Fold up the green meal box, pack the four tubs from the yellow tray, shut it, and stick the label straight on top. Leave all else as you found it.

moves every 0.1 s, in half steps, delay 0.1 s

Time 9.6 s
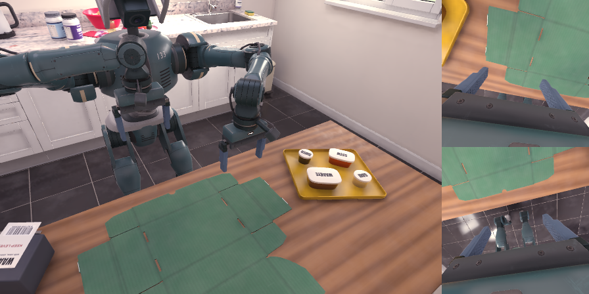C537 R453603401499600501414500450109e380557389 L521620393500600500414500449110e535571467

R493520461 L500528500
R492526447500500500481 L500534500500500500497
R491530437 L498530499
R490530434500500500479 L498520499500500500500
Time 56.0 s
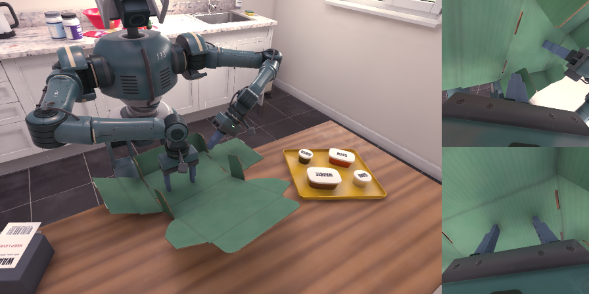C537 R474653401500600499413500450070e401589386 L499641437441573466448433447000e557592525

L562488532513478517509
L546486520520464526513
L531482507527450532500
L524478498531442537517
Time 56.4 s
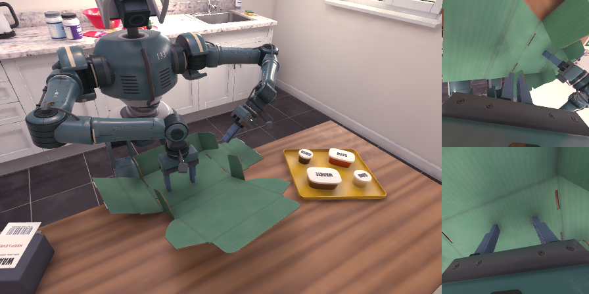C537 R474653401500600499413500450070e401589386 L512637444439570463464433435008e555591538

L521478492533440538500
L521478492532440540508
L521478492532440540500
L521478492532440540509
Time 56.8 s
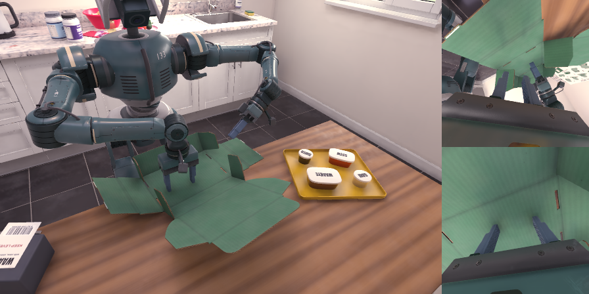C537 R474653401500600499413500450070e401589386 L517632443439562451513447416033e553590544

L522478490534440541500
L522478490532440540510
L523478485530446539500
L523480477528456540515
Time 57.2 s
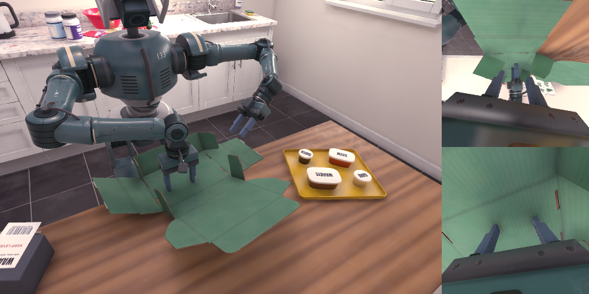C537 R474653401500600499413500450070e401589386 L521628441445557439560477424050e551589549

L520484458519478539500e515498463
L517486440509500540521e525504431
L516486426502516540500e529508403
L516486419497522540520e524522384
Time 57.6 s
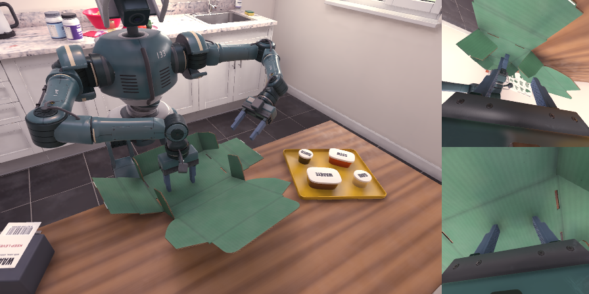C537 R474653401500600499413500450070e401588386 L525623434441550437575506435074e554589543

L514484418494524538500
L511486425492524537510
L510488443493518528500
L509494461496510519500
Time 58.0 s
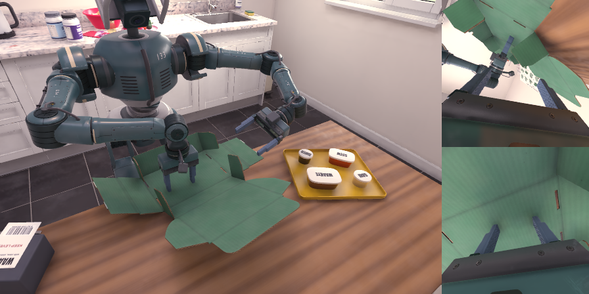C537 R474653401500600499413500450070e401589386 L528620418420529448559523422100e557594519

L507498481499504509500
hold
hold
hold
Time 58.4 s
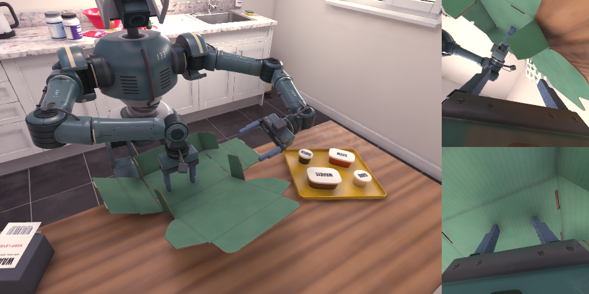C537 R474653401500600499413500450070e401589386 L529619413415521452552527419100e556597510

hold
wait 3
L499504509494506494495
L497508521486512485481
L492512537474520473500
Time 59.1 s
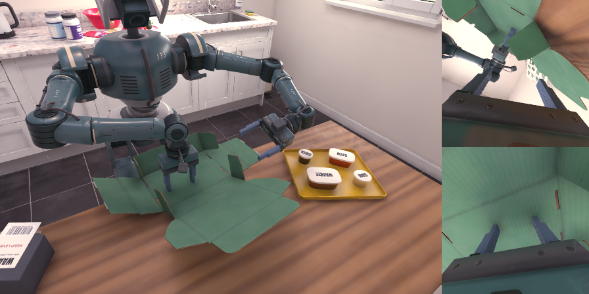C537 R474653401500600499413500450070e401589386 L528620414414522453551523417091e557597511

L488516551464528463478
L488520560457534454500
L488522563456534453477e503486539
L487522565454536452500e501484545
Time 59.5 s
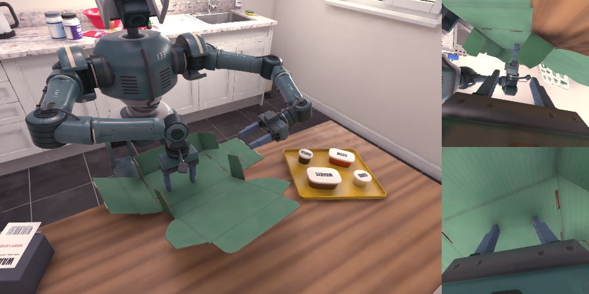C537 R474653401500600499413500450070e401589386 L526623425414536463535487407060e557596516

L487522562454536452477e499486548
L489522561454536452500e497488552
L489522561456536453477e495484555
L489520561456536453500e491488562
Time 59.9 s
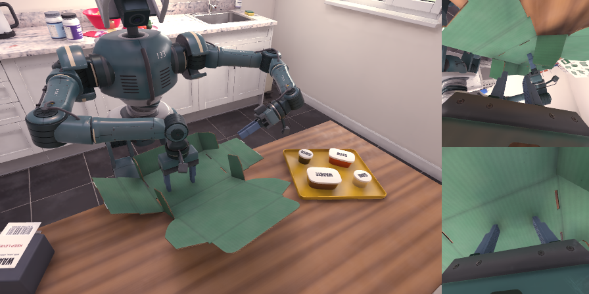C537 R474653401500600499413500450070e401588386 L523627438422554470500451413028e557593527

L489520558456536453483e488488563
L484524551459532455500
L474526540463526460492
L453530516475512471500
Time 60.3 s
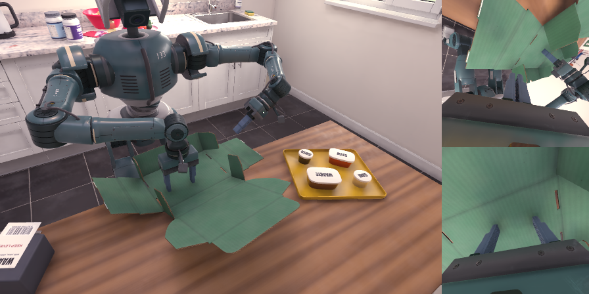C537 R474653401500600499413500450070e401588386 L520632450436570468461434436000e555590540

L434536494485498482500
L424536471493490491500
L425530458498488499500
L433518449
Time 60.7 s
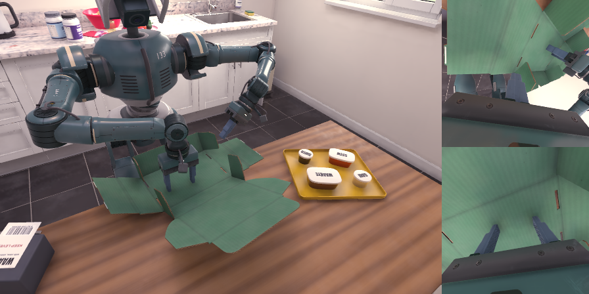C537 R474653401500600499413500450070e401588386 L506638447445573460453433442000e554591543

L442512449502496501500
L444510458
L439512469e507506437
L438516487
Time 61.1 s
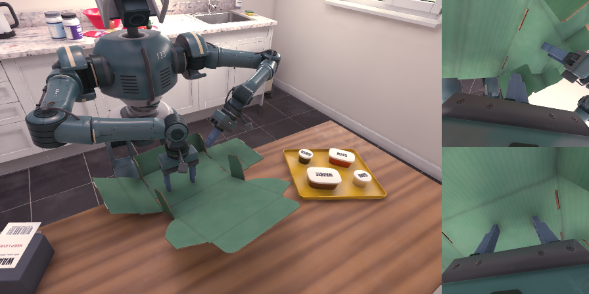C537 R474653401500600499413500450070e401588386 L493641438445573459455433440000e557595528

L443520499
L455520506500500500500
L470514508
L486506504
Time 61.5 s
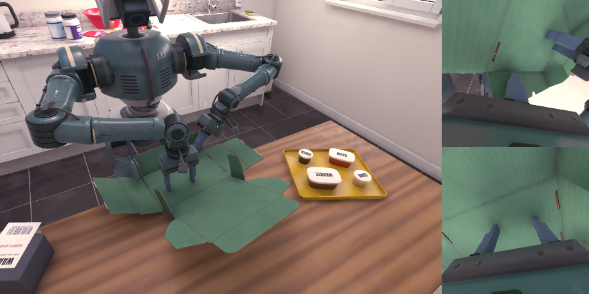C537 R474653401500600499413500450070e401588386 L482644437446573459455433441000e557596520

hold
L512498495
L531490495
L558480500
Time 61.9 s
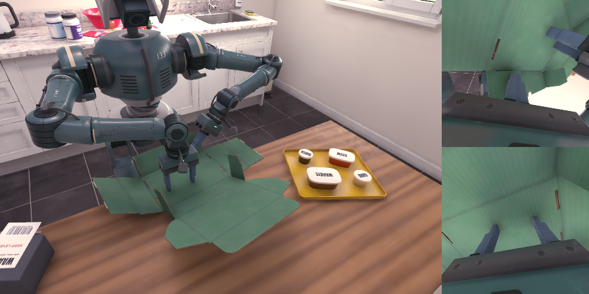C537 R474653401500600499413500450070e401589386 L483644437445573459455433441000e557597519

L576474510
L581480527
L575486542
L555496544
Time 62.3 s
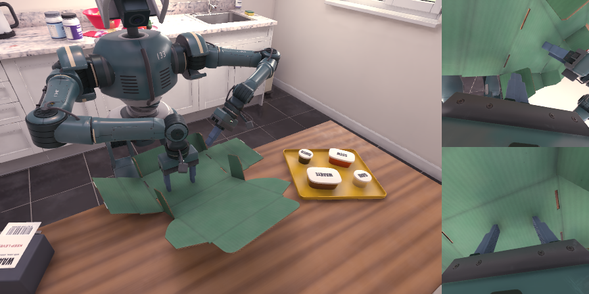C537 R474653401500600499413500450070e401588386 L497640441446573459455433441000e556594530

L538500534
L533494522500504500500
L543482514500508500500
L564468510502512504500
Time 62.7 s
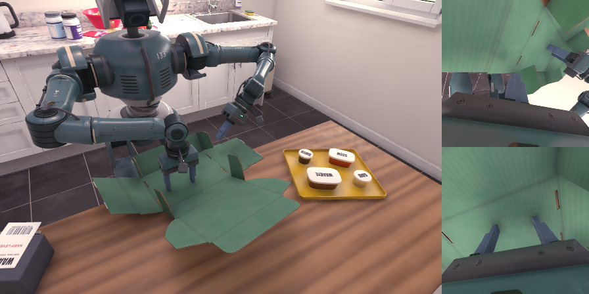C537 R474653401500600499413500450070e401589386 L506638448445573460454433441000e554591542

L579458507507512509513
L573458494515502518500
L554466476527488530530
L531476456538476541500
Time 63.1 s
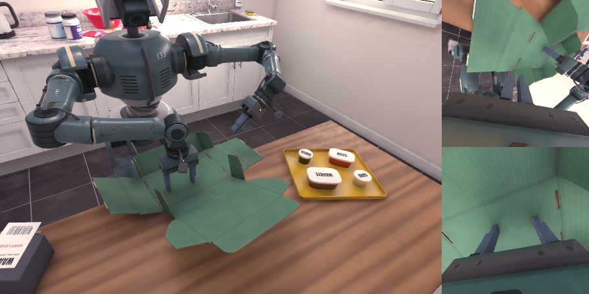C537 R474653401500600499413500450070e401589386 L520630449437570467458433438014e554590543

L516482445544468547528e516504430
L511486439548464549500
L512484437548462549527
L510486436549462550500
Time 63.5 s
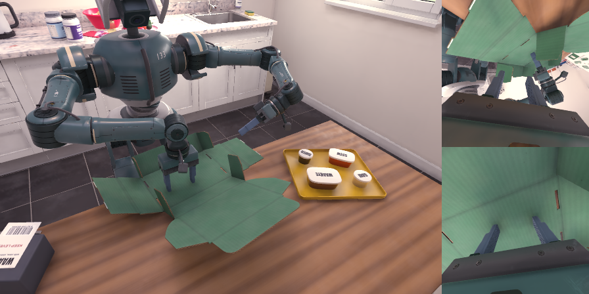C537 R474653401500600499413500450070e401589386 L524626438422555471496449414050e557591529

L510486441544464547500
L506492462528476531500
L505498484512490512500
hold
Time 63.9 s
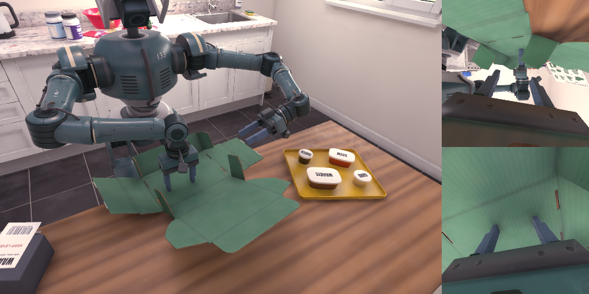C537 R474653401500600499413500450070e401589386 L525623428415541466526475407063e557594520

hold
L506494474518486520516
L512488449537470540531
L514486436546464548500
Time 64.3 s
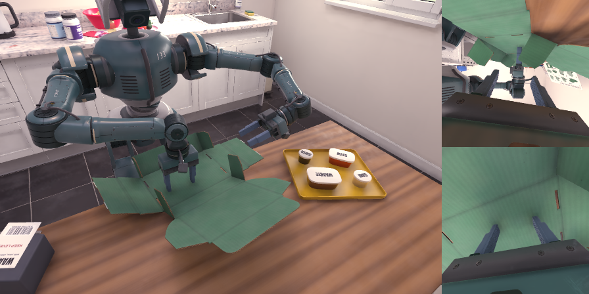C537 R474653401500600499413500450070e401589386 L526622425414536464533486407072e557595518

L514486441544466544524
L511490453532474535500
L508496470521482524500
L505498484510492511500
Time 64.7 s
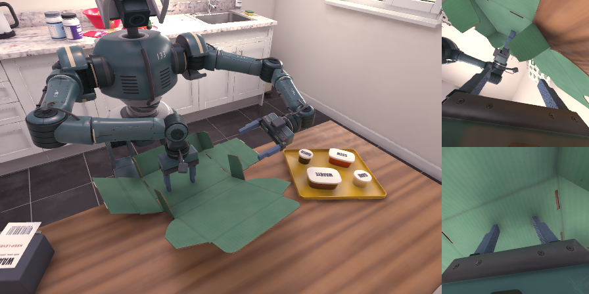C537 R474653401500600499413500450070e401589386 L529620414414522453551523417101e557597511

hold
L501500498500500500500
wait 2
R502518501503504499500
R506518497503506499500
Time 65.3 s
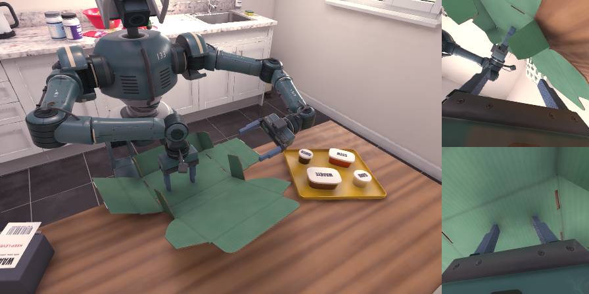C537 R474653401500600499413500450070e401589386 L529619413415521452552526419101e556597511

R509518493500510500500
R510518492500512500500
R508518491501512498500
R508518491501514498500
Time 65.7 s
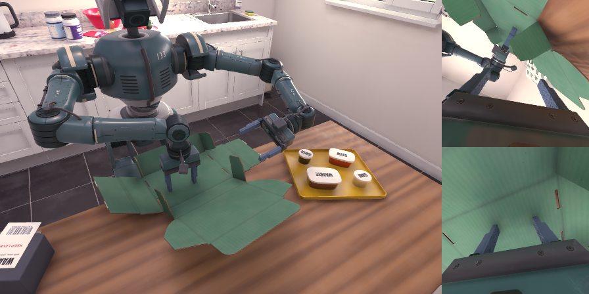C537 R475653400500600500411500454071e402589386 L529619413415521452552526419101e556597511

R507518492500512500500
R507518492500508500500
hold
R501518494498504499500
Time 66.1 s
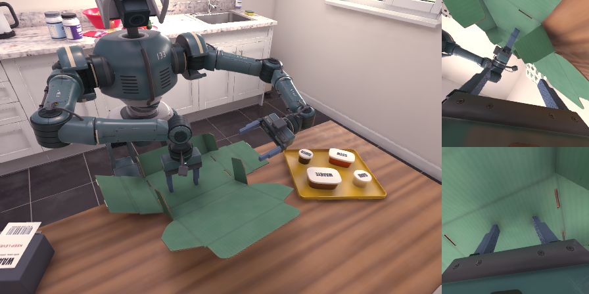C537 R476653399499600500408500460071e403589387 L529619413415521452552526419101e556597511

hold
hold
R500518496 L492506490500498500503e500494500
L481510482500496500507
L464516470502494501500
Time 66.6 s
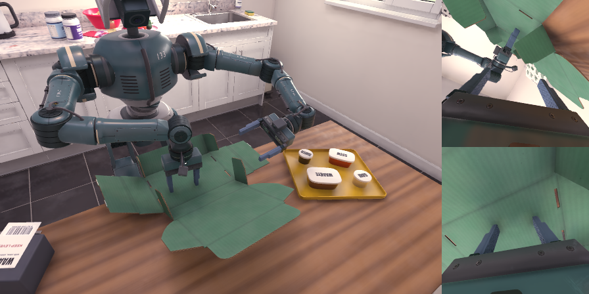C537 R476653399499600500408500461071e403589387 L528619413415521451553526419102e556597511

L452522463502492501500
L447528464500494500500
L452532472500496500500
L459528490
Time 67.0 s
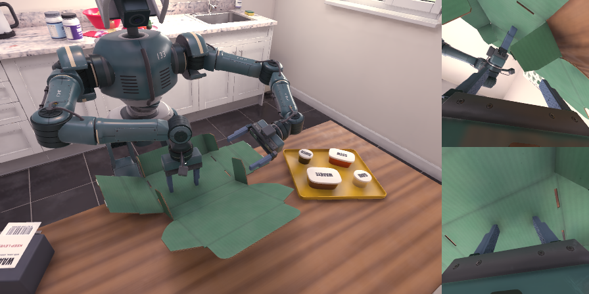C537 R476653399500600500408500461071e403589387 L519623406417521448556526422108e556599508

L467522508500498500500
L474510524
L478500533
L479496536
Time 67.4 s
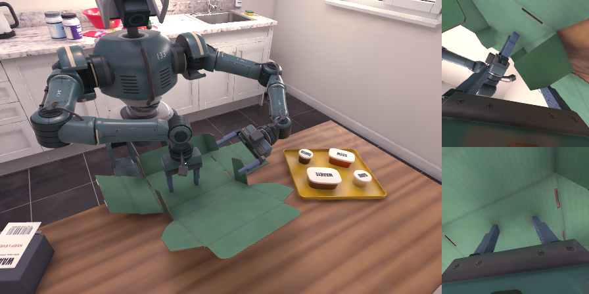C537 R476653399500600500408500461071e403589387 L512627407418521446557526422108e556601509

L476500537e505488535
L475504539
L475508539503500502500
L476512537
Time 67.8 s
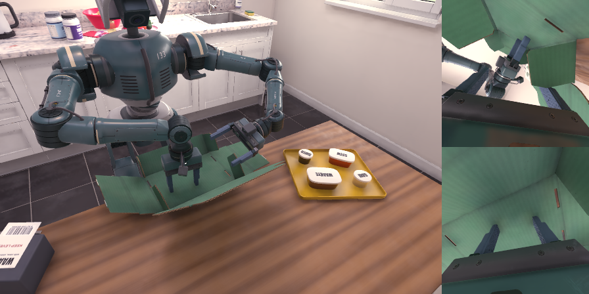C537 R476653399500600500408500461071e403589387 L507626415418521446558525422108e557599517

L477516535
L478518533505500503503
L477518531
L482518522
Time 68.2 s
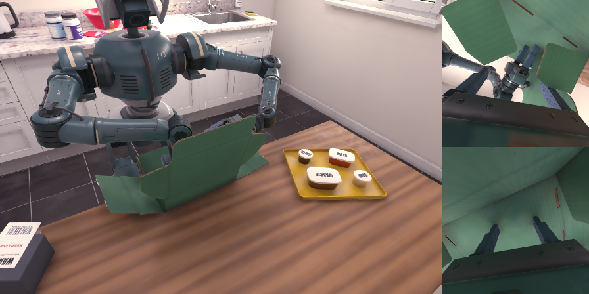C537 R476653399500600500408500461071e403589387 L501627422419521446558525423110e557599524

L488512516
L493512512495504497500
L492514509486506492493
L495514504486504492500
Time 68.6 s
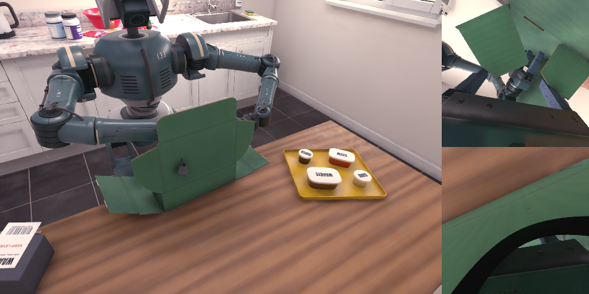C537 R476653399500600500408500461071e403589387 L498630426418521446558524422110e556599527

L501512498490502494483
L506508494495502497500
L507508488498502496484
L509510485498502496500
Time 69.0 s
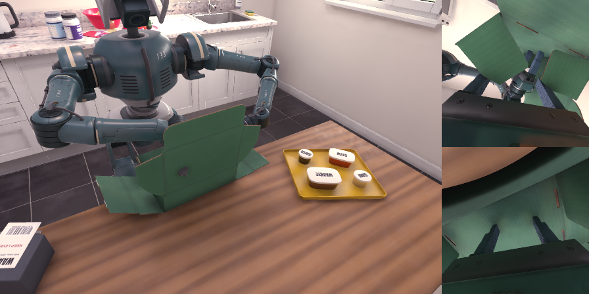C537 R476653399500600500408500461071e403589387 L498631427418520446557515419092e556601527

L507512483497502498478
L510514483493500496500
L510514483488502493474
L511514481482504487500
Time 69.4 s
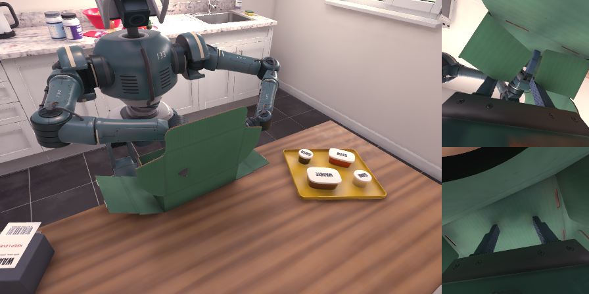C537 R476653399500600500408500461071e403589387 L499632424418520447556511418061e556602524

L509514480479506485500e500506481
L508510486484504488500
hold
L506510494
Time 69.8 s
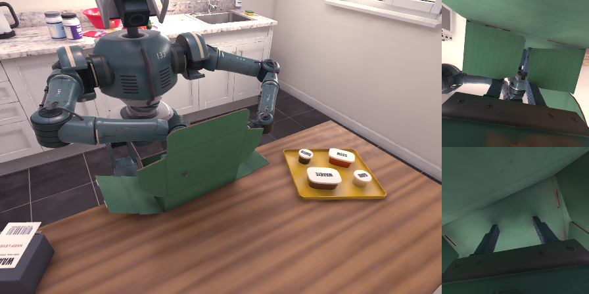C537 R476653399500600500408500461071e403589387 L501633422418520447553496416043e556603522

hold
hold
hold
R496500500498498499494
R491478504497492498483
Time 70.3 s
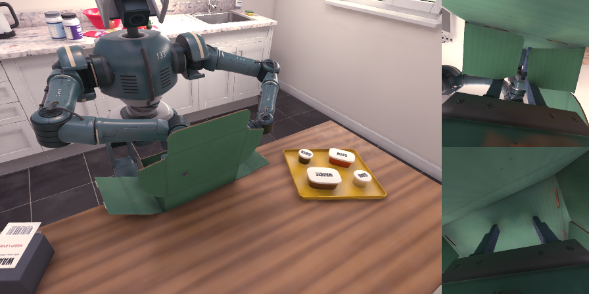C537 R476653399500600500408500461071e404589387 L501633422418521447553495415043e556603522

R483438509494484494500
R478404513492478493481
R477396507489480491500
R475406499488486488480
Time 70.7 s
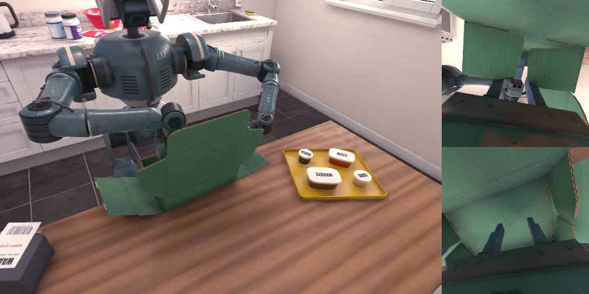C537 R473641401503600496412501452045e399583386 L501633421418521447553495416042e556603522

R473420486490492482500
R469434474490498478485
R454452459492502474500
R438468447496504472494
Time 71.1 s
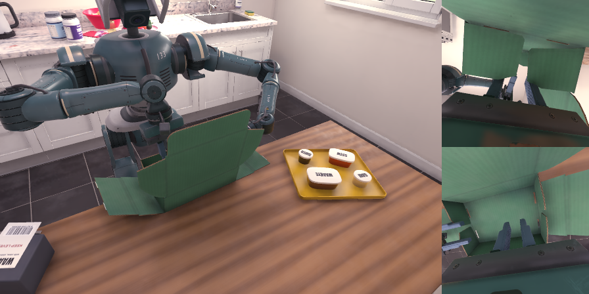C537 R467624399516598488416507446017e387575385 L501633421418521447553495415042e556603522

R419484433499504469500
R407494426500506468497
R400498422501506466500e339534552
R400500422501506466495e348530568
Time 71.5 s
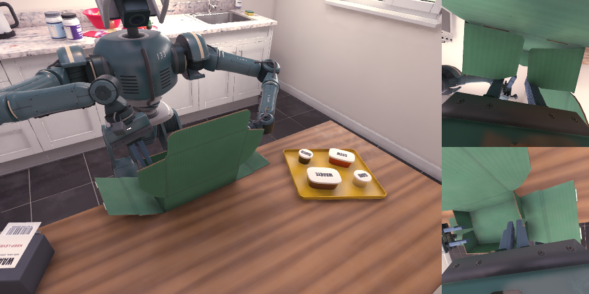C537 R452619386536592485418524448005e358580387 L501633421418521447553495416042e556603522

R403506424503504467500
R410520428502504469500
R423546438502506473500
R438574452503506476500
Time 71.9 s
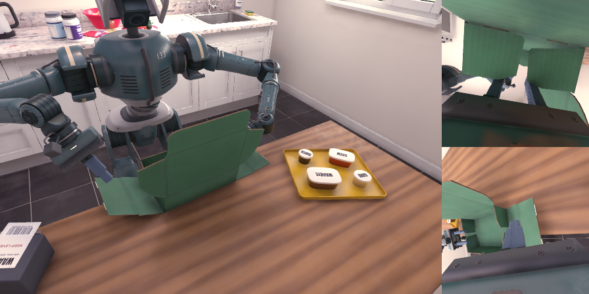C537 R432621371557581485425544451000e330586402 L501633421418521447553495416042e556603522

R462590470504504481500
R483590485504504486500
R511564504501502491500
R533532519500502496500
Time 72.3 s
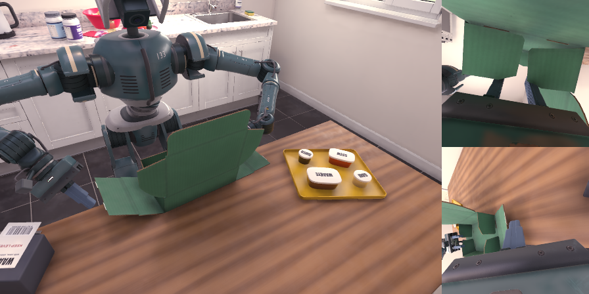C537 R423637365567572485430556455000e322590411 L501633421418521447553495416042e556603522

R547490530
R549458531500500500510
R549438531
R551438532502500501525
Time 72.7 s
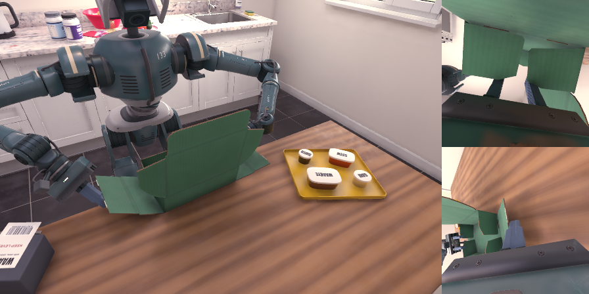C537 R430637369569571484431557456000e324591408 L501633421418521447553495416043e556603522

R552448533e530488469
R552458533500498500522
R547468530
R542480527500500500511
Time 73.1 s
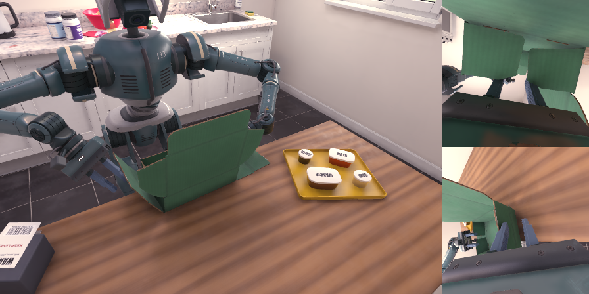C537 R441626376569571485431557456033e330589402 L501633421418521447553495416042e556603522

R534488520
R524494514
R512498507
hold
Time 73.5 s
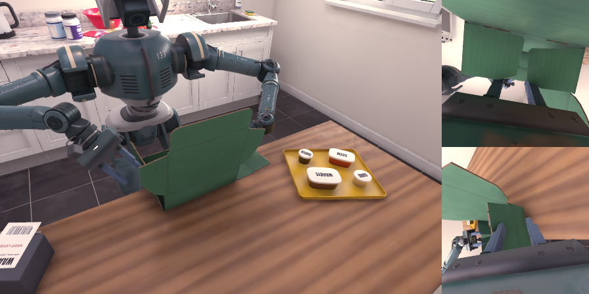C537 R447622380569571484431557456044e336588398 L501633421418521447553495416042e556603522

hold
R514506508499498502511 L503510499505498503497
R528514516498498503525 L502512501509498505494
R533522519497498505500 L501510503510498506500
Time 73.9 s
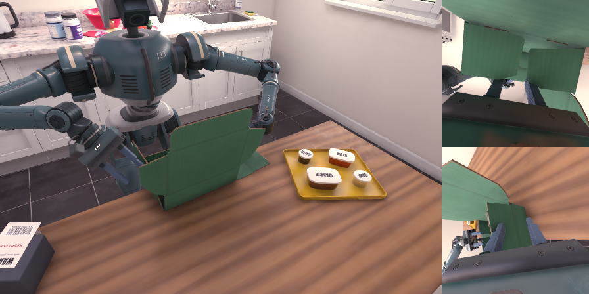C537 R449623381569571484431557455050e337588397 L501633421418521447554496416039e556603522

R528526519496500507513 L499510502510496506497
R528528519 L499510502510496506500
R530530520502500501492 L500508504510498506500
R529530517e527506486
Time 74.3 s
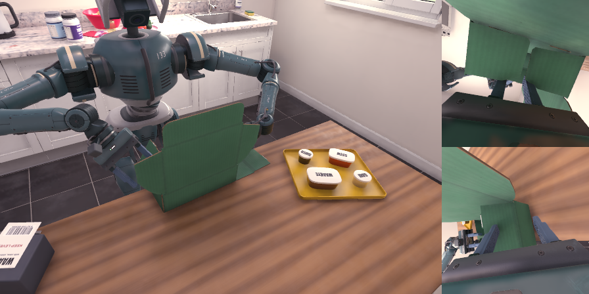C537 R455627385566573483429553454072e344590393 L501634421418520446555503417032e556603522

R525530517500498500491
R522524513497498505500
R518522513492500514500
R514522508485500526500
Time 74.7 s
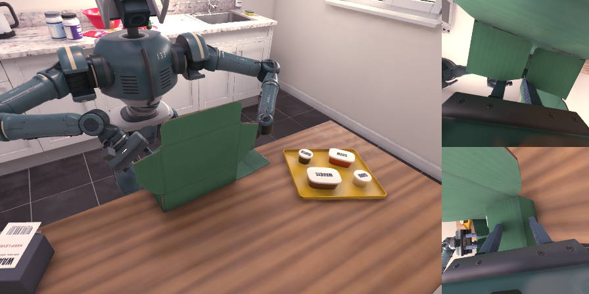C537 R460632389566573483429553453057e349591390 L501634422418520447555506417032e556603522

R509528505478500533495
R506536501479500536500
R503544502480500534500
R501546498481500533500
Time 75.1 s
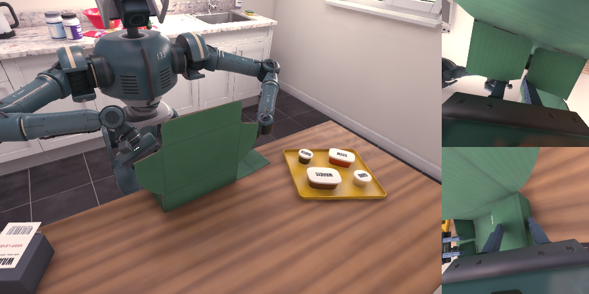C537 R462637390550582473421531448052e362590386 L501634422418520447555506417033e556603522

R498544496482500531495
R494538494485500526500
R491530495488500521491
R489520491492502514500
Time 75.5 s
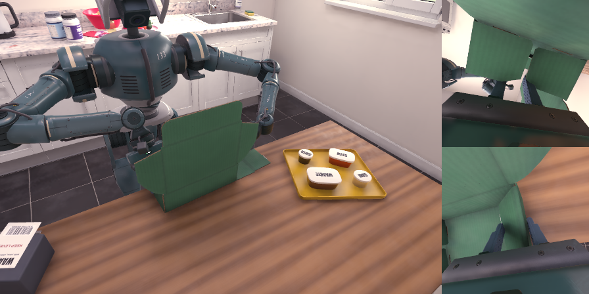C537 R462645390533586462417507445048e374589384 L501634422418520447555506417033e556603522

R489512491496500507490
R489508491499500502488
R491502492500500500484
R492500493
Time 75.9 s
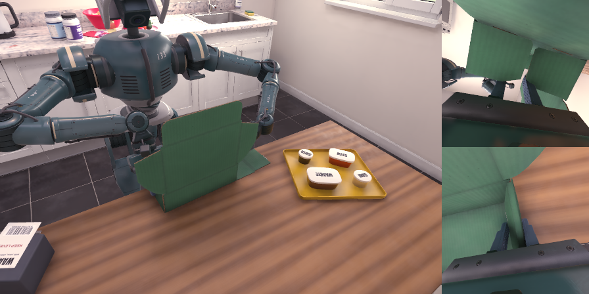C537 R460647388528586458417500445028e375590384 L501634422418520447555506417032e556603522

R492498493499500502490
R495498497498500503490
R497500498498500503490
R497500498498500503490
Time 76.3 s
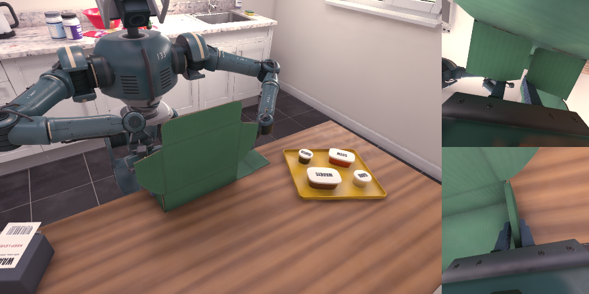C537 R459647388529586459416502445019e373590384 L501634422418520447555506417032e556603522

R500500500498500503493
R500500500498500503494
R503502499499500502495
R503502499500500500495
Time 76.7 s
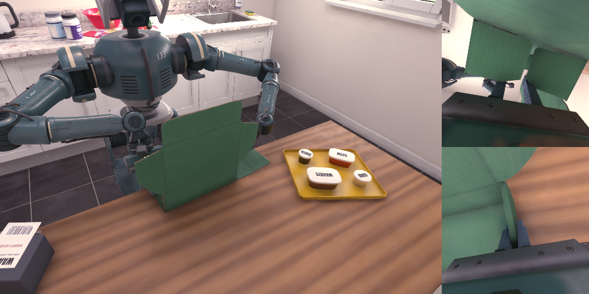C537 R458647387528586458416500445009e374589384 L501634422418520447555506417032e556603522

hold
R503502502500500500507
R503508502 L500506500
R503514502
R504522500
